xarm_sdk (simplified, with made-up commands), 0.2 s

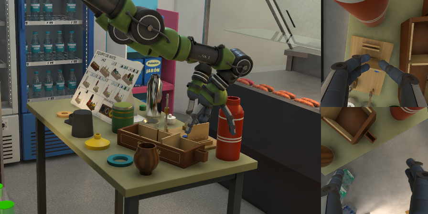R 630 -57 161, 0 0 -100, 100 0 0, 126, tips 0 -75 146, 12 74 147, -12 74 147. L 648 194 115, 12 -1 -99, -84 -54 -10, 17, tips 0 17 145, 12 -17 147, -12 -17 147. Base. Camera 250 -1534 666, 14 95 -28, 99 -13 5
right.set_servo_cartesian([630.0, -57.3, 160.8, -179.8, 0.1, 90.0])
right.set_gripper_position(850)
right.move_thumb(0.0, -74.8, 145.6)
right.move_index(11.5, 73.6, 146.7)
right.move_middle(-11.5, 73.6, 146.7)
left.set_servo_cartesian([648.4, 194.2, 115.3, -174.5, -4.4, -57.7])
left.set_gripper_position(115)
left.move_thumb(0.0, 17.3, 145.5)
left.move_index(11.5, -16.8, 146.8)
left.move_middle(-11.5, -16.8, 146.7)
base.move(0.0, 0.0, 0.0)

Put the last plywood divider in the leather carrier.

right.set_servo_cartesian([630.0, -57.5, 160.8, -179.8, 0.0, 90.0])
left.set_servo_cartesian([651.6, 199.7, 119.9, -174.9, -3.7, -45.7])
left.set_gripper_position(113)
left.move_thumb(0.0, 17.2, 145.5)
left.move_index(11.5, -15.8, 146.1)
left.move_middle(-11.5, -16.7, 146.8)
base.move(0.1, -0.1, 0.0)
